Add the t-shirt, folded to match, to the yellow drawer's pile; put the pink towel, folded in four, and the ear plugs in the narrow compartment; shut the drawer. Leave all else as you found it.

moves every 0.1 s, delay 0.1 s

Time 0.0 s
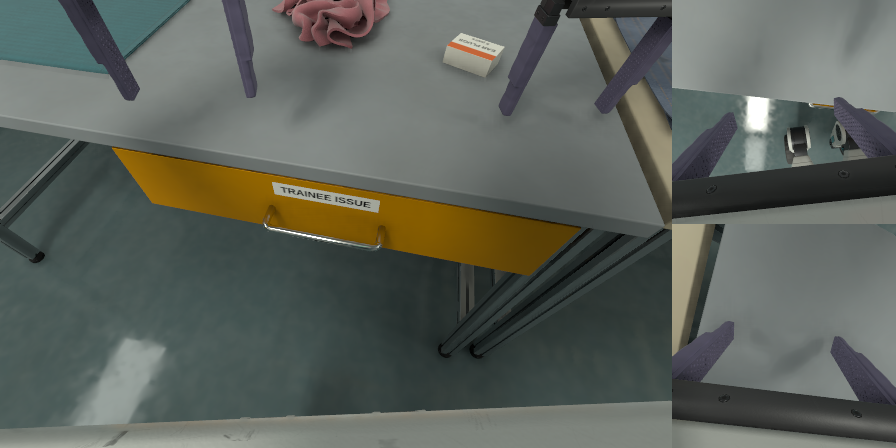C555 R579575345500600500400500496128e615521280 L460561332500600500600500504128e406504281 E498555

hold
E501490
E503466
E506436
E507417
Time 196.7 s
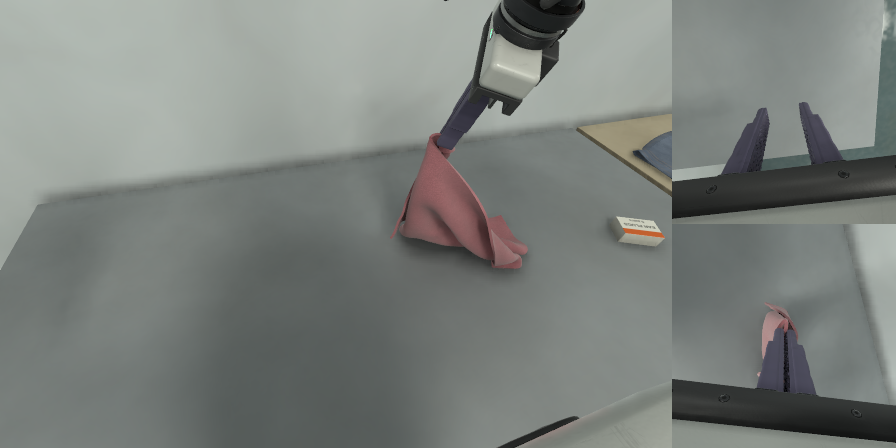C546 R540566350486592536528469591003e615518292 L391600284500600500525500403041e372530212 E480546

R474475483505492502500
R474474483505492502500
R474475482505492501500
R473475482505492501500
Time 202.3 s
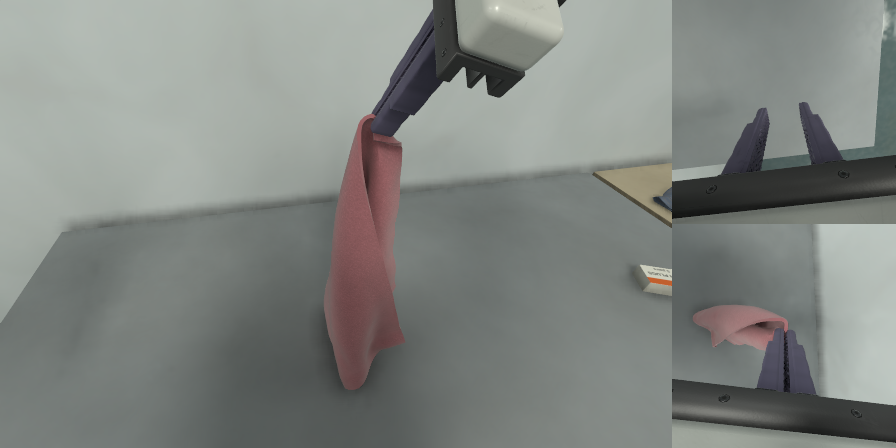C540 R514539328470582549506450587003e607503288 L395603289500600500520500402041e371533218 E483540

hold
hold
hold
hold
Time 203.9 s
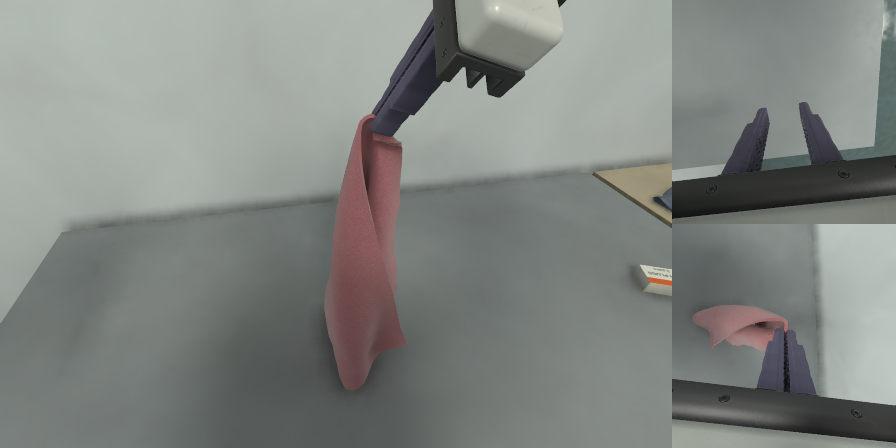C540 R514539328470582549506450587003e607503288 L395603289500600500520500402041e371533218 E483540

hold
hold
hold
hold
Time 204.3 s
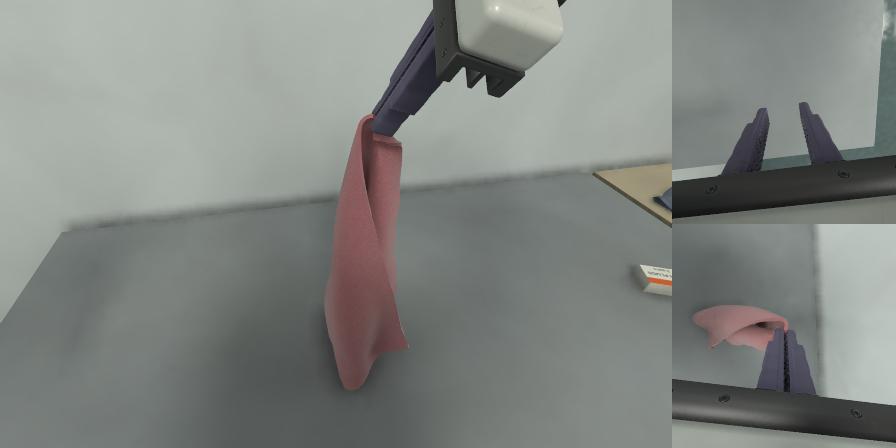C540 R514539328470582549506450587003e607503288 L395603289500600500520500402041e371533218 E483540

hold
hold
R500499500
R499497500500500501500
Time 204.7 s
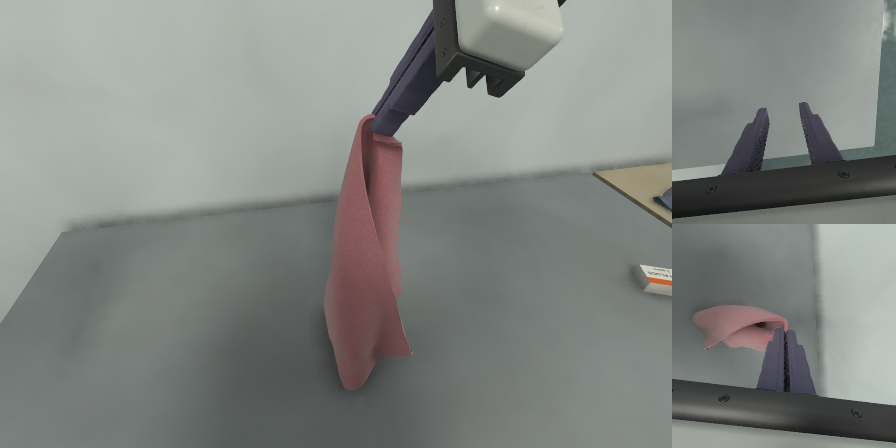C540 R514539328470582549506450587003e607503288 L395603289500600500520500402041e371533218 E483540

R498494500
R497491499501500503500
R495488499501501504500
R494484499500501505500
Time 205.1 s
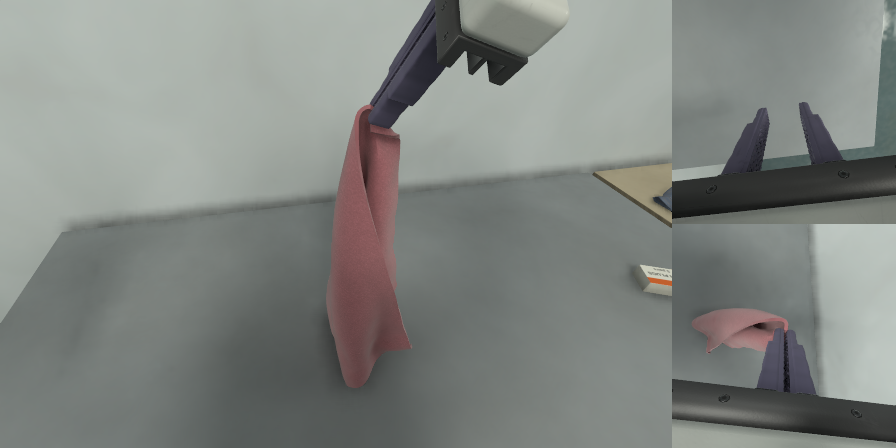C540 R513535328467580550509450586003e606503287 L395603289500600500520500402041e371533218 E483540

R492479498500501506500
R491475498500501508500
R490472498500501509500
R489469498500502510500e498492495
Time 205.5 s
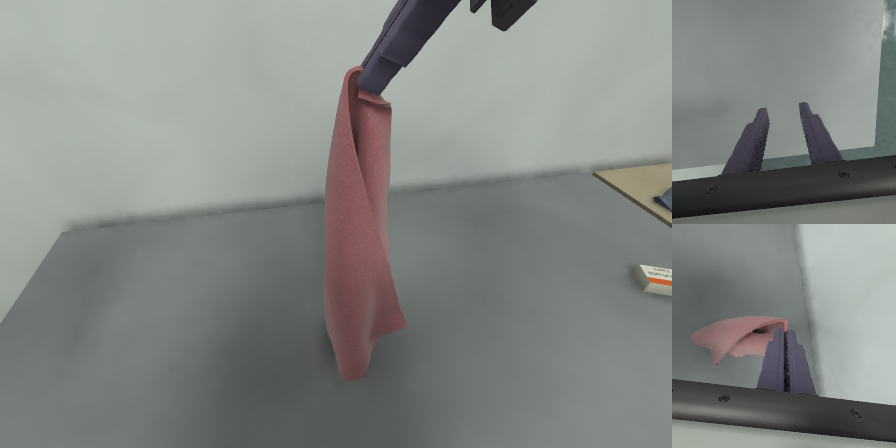C540 R509525327460577550516452586003e606501287 L395603289500600500520500402041e371533218 E483540

R489468498500503510500
R489469497499503510500 L500500500501500499500
R489471498498504511500 L500499500501500498500
R489474498497506511500 L501498500501500497500
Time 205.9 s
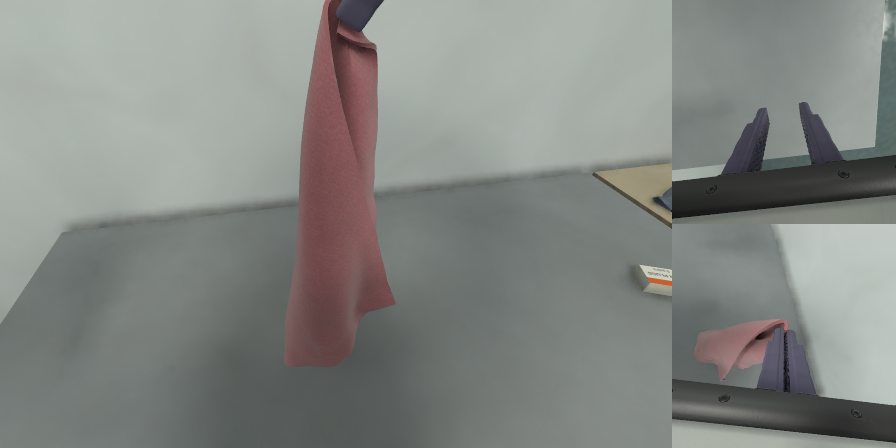C540 R504512326451571550527457586002e604498285 L395603289501600501520501402041e371533217 E483540

R489477498496507511500 L501498500502500497500
R490481498494507510500 L501498500503500496500
R491484499493508510500 L502498500503500495503
R492487499492510510500 L502498499503500494500
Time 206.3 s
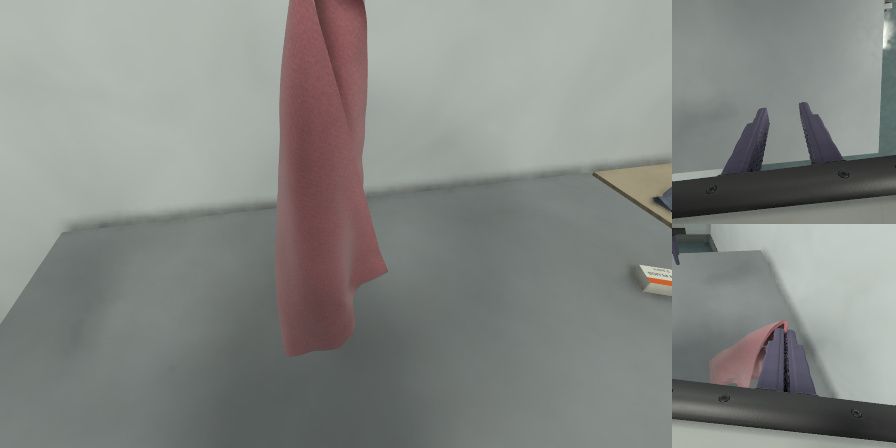C540 R500503325446567550542470586002e601495285 L395602289507600505520503402041e370534214 E483540

R492489498491511511500 L502497499504500494504
R492491498490511511500e495493496 L502496500504500494500
R492492499490511510500e495493496 L503496500504500493500
R493492499490511510500e494493497 L502497500504500493500
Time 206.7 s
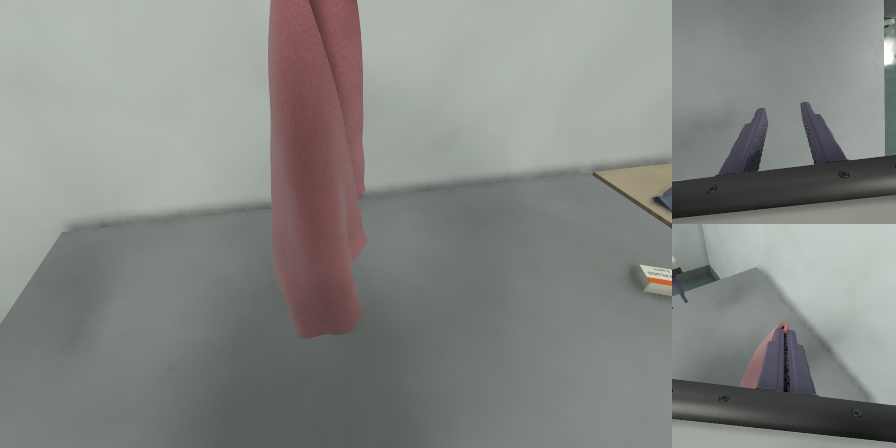C540 R496499324444566550559491580002e599492283 L396600289517598510520507402045e369536208 E483540

R492492498490510510500 L502497499504500493503
R493492499490511510500 L502496499504500493500
R493492499490511510500 L503496500504500493500
R493493498490511510500 L503496500504500493500
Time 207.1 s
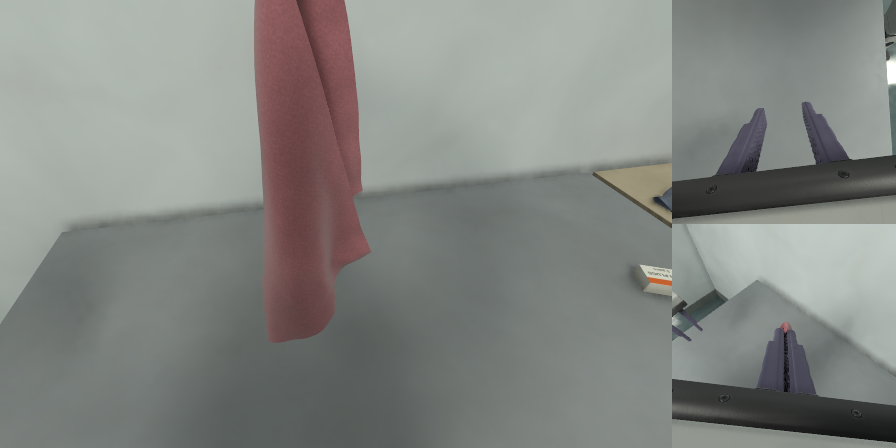C540 R493495324442565549571512569002e596489283 L397599289527595516521511403048e369537203 E483540

R493494498489511510500 L503496499504500493500
R494494499489511510500 L504496499504500493500
R494495499489511509500 L505496499504500493503
R495496499489511509500 L506496499504500493500
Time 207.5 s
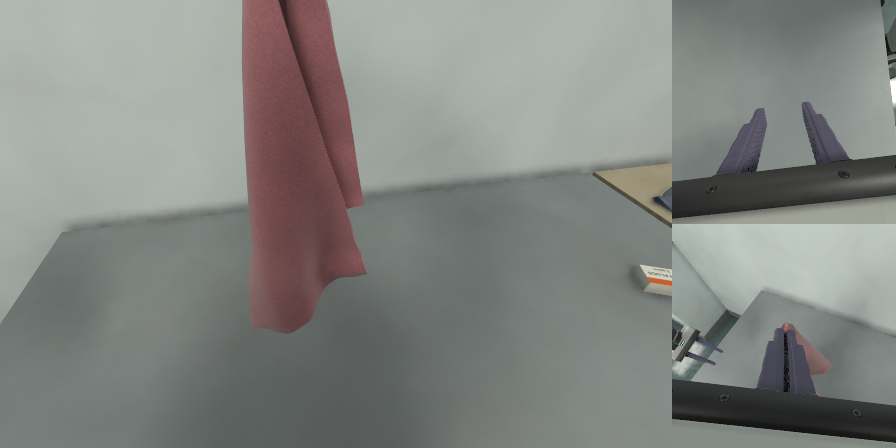C540 R490493323441565548578533552002e594487282 L399597288537590522522514404048e369539199 E483540

R496497499489511509500 L506496498504500493500
R496498499489511509500 L507496498505500493500
R497499500489511509500 L507496498505500493500
R497499500489511509500 L507496498504500493500
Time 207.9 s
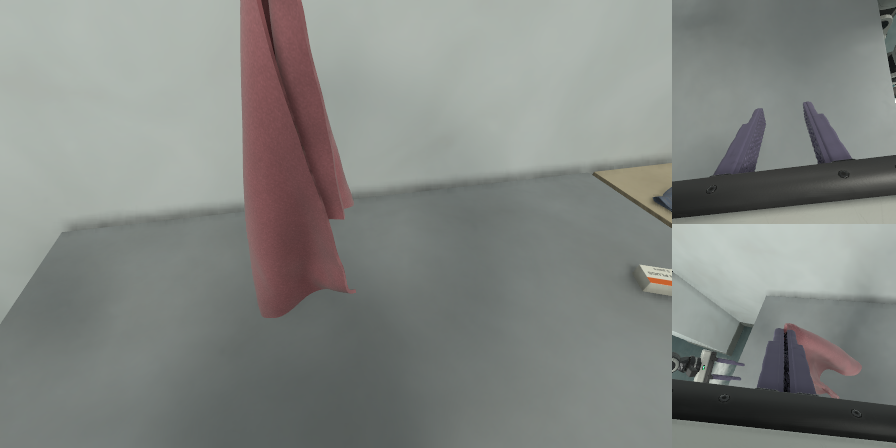C540 R488492323440565547580551532002e593486281 L402595288546584528524519405051e369540193 E483540

R497500499489510509500 L508496498504500493500
R497500499489510509500e500496495 L508496498504500493500
R498500499488511508500 L508496498504500493500
R498499499488511508500 L508496498504500493500
